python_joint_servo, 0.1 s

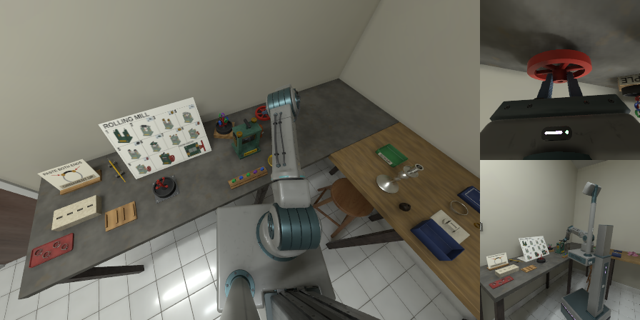R joints 3 73 -29 61 85 56 -116, 801 -85 851, 48 46 -75, -76 65 -9, 28. Torso joints 568. Base. Camera -7 145 1565, 53 -4 -85, -8 -100 0
arm.servo_j([0.047, 1.272, -0.504, 1.059, 1.492, 0.983, -2.021])
arm.gripper.move(0.028)
torso.move(0.568)
base.move(0.000, 0.000, 0.000)

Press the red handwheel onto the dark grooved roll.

arm.servo_j([-0.031, 1.142, -0.597, 1.229, 1.406, 0.870, -2.187])
arm.gripper.move(0.019)
